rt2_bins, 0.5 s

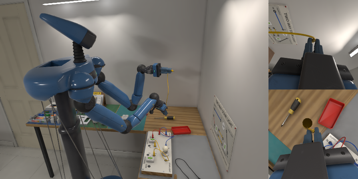R 603 198 178, 46 33 -83, 59 -81 0, 10. L 620 144 559, 88 -48 1, -7 -10 99, 10. Base. Camera 332 -1032 888, 2 93 -36, 100 -4 -6

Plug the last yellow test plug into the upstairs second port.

0 121 104 133 128 128 126 255 115 119 92 156 130 122 255 128 128 128
